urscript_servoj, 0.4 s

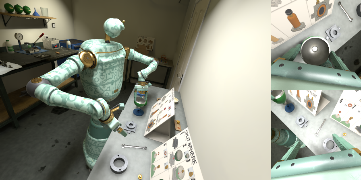R joints 38 78 -41 103 -94 77 -79, 421 -360 219, 19 53 -82, 94 -34 0, 110. L joints 79 38 -99 128 -147 79 43, 353 67 163, 22 -29 -93, -53 -84 14, 99. Torso joints 466. Base. Camera 688 -801 733, -37 80 -47, 87 48 14
servoj([0.6587, 1.3659, -0.7226, 1.7925, -1.6432, 1.3517, -1.3714]) # right
rq_move(0) # right
servoj([1.3713, 0.6706, -1.7270, 2.2419, -2.5609, 1.3840, 0.7452]) # left
rq_move(26) # left
set_torso([0.466])
set_base([0.000, 0.000, 0.0000])

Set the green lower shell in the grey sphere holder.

servoj([0.6556, 1.3674, -0.7225, 1.7956, -1.6411, 1.3468, -1.3697]) # right
servoj([1.3531, 0.4153, -1.7155, 2.1280, -2.5207, 1.3795, 0.6804]) # left
rq_move(50) # left
set_base([0.000, 0.000, -0.0001])
